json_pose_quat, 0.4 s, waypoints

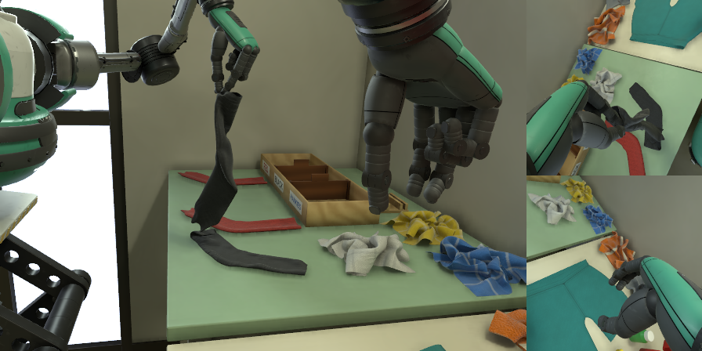R 503 -380 278, -1 1 -100, 89 45 0, 49, tips 15 15 125, 23 79 126, 6 79 126, -10 40 66, -22 39 59. L 413 97 327, -20 13 -97, -81 53 24, 0, tips 15 -37 125, 18 -50 125, 6 -45 63, -10 -43 56, -22 -42 51. Base. Camera 312 -685 377, 22 94 -26, 98 -21 4
{"right": {"position": [0.503, -0.380, 0.278], "rotation": [0.004, -0.526, -0.851, -0.001], "gripper": 0.049, "thumb": [0.015, 0.015, 0.125], "index": [0.023, 0.079, 0.126], "middle": [0.006, 0.079, 0.126], "ring": [-0.010, 0.040, 0.066], "little": [-0.022, 0.039, 0.059]}, "left": {"position": [0.413, 0.097, 0.327], "rotation": [0.057, 0.474, -0.872, -0.107], "gripper": 0.000, "thumb": [0.015, -0.037, 0.125], "index": [0.018, -0.050, 0.125], "middle": [0.006, -0.045, 0.063], "ring": [-0.010, -0.043, 0.056], "little": [-0.022, -0.042, 0.051]}, "base": [0.000, 0.000, 0.000]}

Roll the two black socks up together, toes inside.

{"right": {"middle": [0.006, 0.079, 0.125], "little": [-0.021, 0.038, 0.059]}, "left": {"thumb": [0.016, -0.050, 0.121], "index": [0.019, -0.039, 0.121], "middle": [0.006, -0.044, 0.063], "little": [-0.022, -0.041, 0.051]}}
